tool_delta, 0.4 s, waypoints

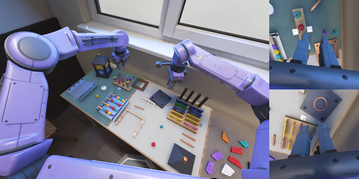R 197 443 374, 0 100 0, 4 0 100, 22. L -89 448 545, -8 97 22, 78 -8 62, 25. Base. Head 7 52. Camera 625, 0 79 62, 100 0 0

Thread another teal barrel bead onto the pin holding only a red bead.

R500500500 L477598629495551532500 B500500500 E500500
